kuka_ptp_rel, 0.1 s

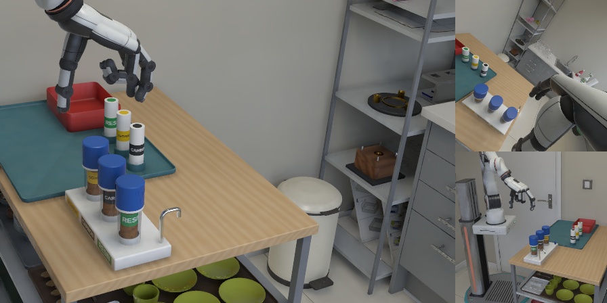R joints 60 -11 112 14 68 -81, 385 -335 376, 0 1 -100, 98 -19 0, 125, tips 22 -8 177, 33 137 178, 9 141 178, -14 57 94, -30 56 85. Torso joints 556. Base. Camera -385 -1318 915, 67 58 -46, 68 -73 8

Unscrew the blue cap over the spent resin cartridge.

PTP_REL {A1 -1.58, A2 -1.62, A3 1.43, A4 -2.85, A5 -3.81, A6 9.74}
GRIP(105.3)
SET_thumb({thumb_x 0.1, thumb_y 4.6, thumb_z 0.0})
SET_index({index_x -0.1, index_y -4.8, index_z 0.3})
SET_middle({middle_x 0.0, middle_y -4.5, middle_z 0.0})
